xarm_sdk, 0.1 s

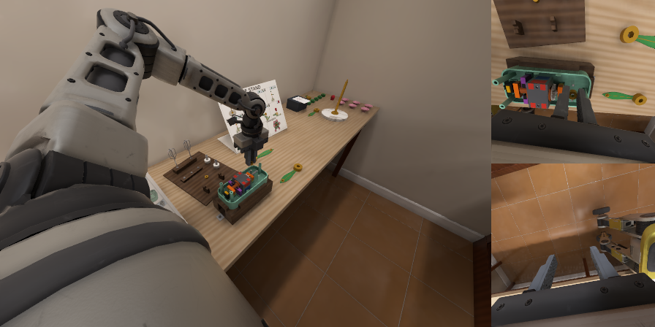R 329 -201 345, 0 0 -100, -100 0 0, 60. L 433 368 152, 0 0 -100, 99 -15 0, 14. Base. Head 45 42. Camera 99 59 549, 52 53 -67, 71 -71 0
right.set_servo_cartesian([328.5, -200.5, 345.1, -180.0, 0.0, -90.1])
right.set_gripper_position(464)
left.set_servo_cartesian([433.5, 367.8, 151.9, -179.8, -0.1, 81.5])
left.set_gripper_position(110)
base.move(0.0, 0.0, 0.0)
head.move(45.1, 42.1)

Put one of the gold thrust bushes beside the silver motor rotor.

right.set_servo_cartesian([328.4, -200.6, 345.2, -180.0, 0.0, -90.1])
left.set_servo_cartesian([433.6, 368.9, 137.2, -180.0, -0.2, 81.4])
left.set_gripper_position(0)
head.move(44.9, 42.1)
